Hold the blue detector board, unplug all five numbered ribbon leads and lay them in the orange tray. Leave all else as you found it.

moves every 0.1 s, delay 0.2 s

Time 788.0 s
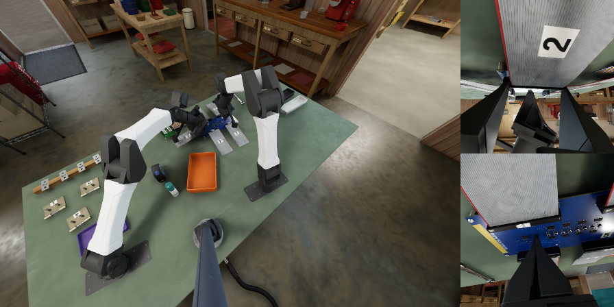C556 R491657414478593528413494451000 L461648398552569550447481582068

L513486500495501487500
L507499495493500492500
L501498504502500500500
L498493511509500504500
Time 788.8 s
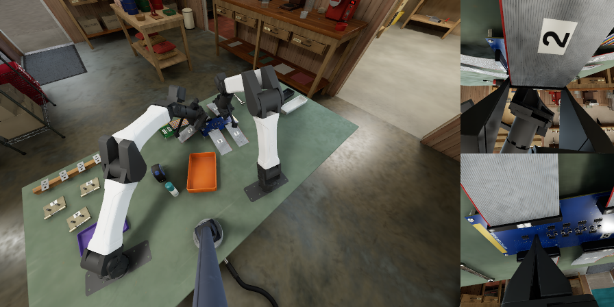C556 R491657415478593528413494451000 L464642401559562552446483582068

R513513469486500494500 L500489497499496499500
R506506482492500497500 L500480492497491499500
R500500495498500500500 L499472486494487498500
R496496503502500502500 L498469482493485498500
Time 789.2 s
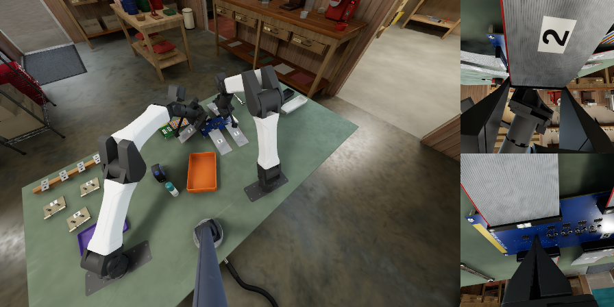C556 R490656415477593530413494451000 L464639400557563553442484580068

R496489505502500502500 L497466478492484498500
R496482505 L496466476493482499500
R497477503 L496469474493481499500
R498478502 L497473474493481499500
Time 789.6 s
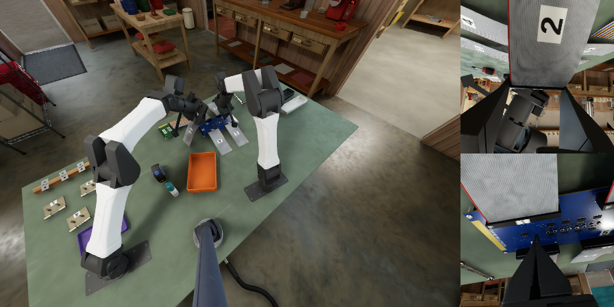C556 R489652417475591532413494451000 L463627392547567558427493568068

R499481502 L499479473493481500500
R499485502500501501500 L500486472493481501500
R498489503 L502494471492481501500
R498492505500501500500 L504500471492481501500
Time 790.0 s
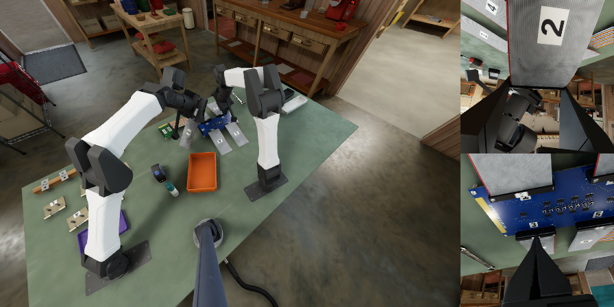C556 R489645418475591532413493451000 L462619382532572561412498548068

R498495506 L505505471493480501500
R498499505 L505507470493480501500
R498501505 L505508469493481501500
R498502505500501500500 L505510467493481501500
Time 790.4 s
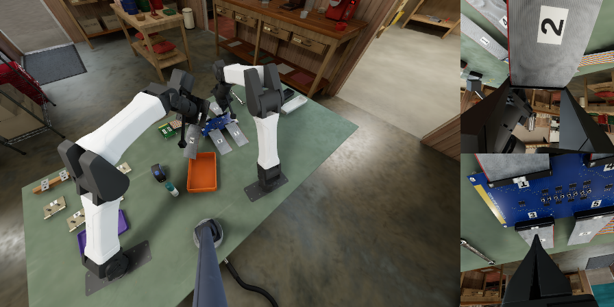C556 R488643420475591533413494452000 L464620371516579560403501525068

R498503506 L504511467493481501500
R499504506499501500500 L503512467493481501500
R498503505 L503515472494484500500
R499502504 L502519478496488500500
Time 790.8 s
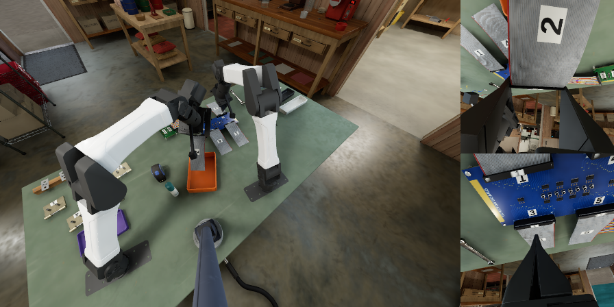C556 R487644422475591533412493452000 L466624359501584554400501501068

L502525486
L501531493
L501536494500499500500
L500538492
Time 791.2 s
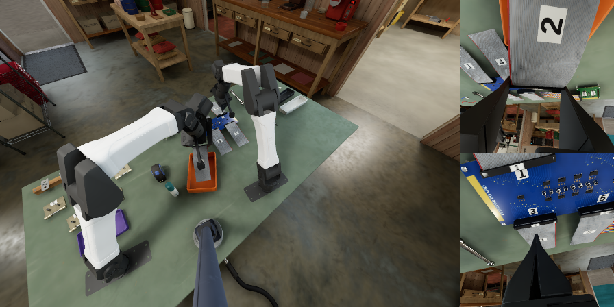C556 R487644423475591533412493453000 L467633353496586551400501490068

L500539493
L500538496
L501530499
L501523500
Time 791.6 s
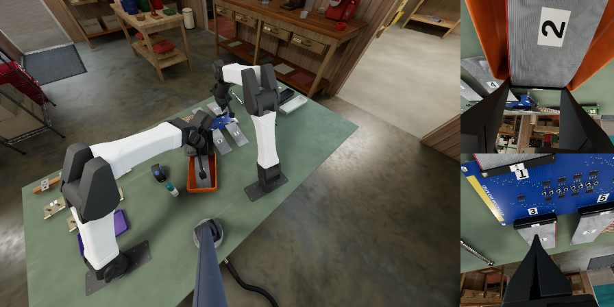C556 R487644423475591533412493453000 L467648351495586550401501490068

L501513500
hold
hold
R500501500500500500540 L501503499499500500510
